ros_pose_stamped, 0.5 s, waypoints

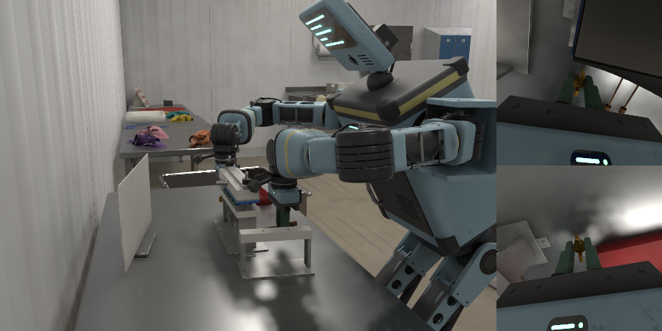R 517 -224 41, 0 0 -100, 0 -100 0, 19. L 429 89 40, 0 -1 -100, 1 -100 1, 19. Base. Camera 756 1099 449, -22 -95 -22, -97 23 -1
right_pose: {position: {x: 0.5175, y: -0.2244, z: 0.0414}, orientation: {x: -1.000, y: -0.001, z: -0.001, w: 0.000}}
right_gripper: {position: 0.0188}
left_pose: {position: {x: 0.4285, y: 0.0890, z: 0.0399}, orientation: {x: 1.000, y: 0.005, z: 0.002, w: 0.005}}
left_gripper: {position: 0.0187}
base: {forward: 0.0000, left: 0.0000, turn_left: 0.000}

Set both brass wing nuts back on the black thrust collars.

right_pose: {position: {x: 0.5197, y: -0.2079, z: 0.2180}, orientation: {x: -1.000, y: -0.001, z: -0.001, w: 0.000}}
right_gripper: {position: 0.0000}
left_pose: {position: {x: 0.4386, y: 0.0897, z: 0.2136}, orientation: {x: 1.000, y: 0.006, z: 0.001, w: 0.004}}
left_gripper: {position: 0.0000}
base: {forward: 0.0001, left: 0.0002, turn_left: 0.000}
